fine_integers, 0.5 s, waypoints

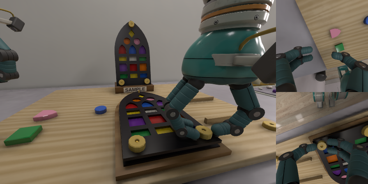R 340 -92 861, 0 0 -100, 3 100 0, 24, tips 0 -21 130, 12 20 131, -12 20 130. L 376 299 934, 0 1 -100, -14 -99 0, 44, tips 0 31 129, 12 -30 130, -12 -30 131. Base. Camera 192 5 979, 95 5 -31, 6 -100 0
33973,-9229,86085,445,31375,21,2361,0,-2094,12977,1152,1984,13088,-1151,1970,13041,37643,29924,93390,-31286,2280,79,4423,0,3148,12905,1151,-2983,13043,-1152,-2987,13061,0,0,0

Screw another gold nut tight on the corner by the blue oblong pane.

34068,-9261,86082,2668,31265,6,1674,0,-2022,12886,1152,1181,12993,-1152,1470,13041,37643,29931,93378,-31286,2278,83,4437,0,3141,12907,1151,-2992,13033,-1152,-3008,13057,-6,-20,1
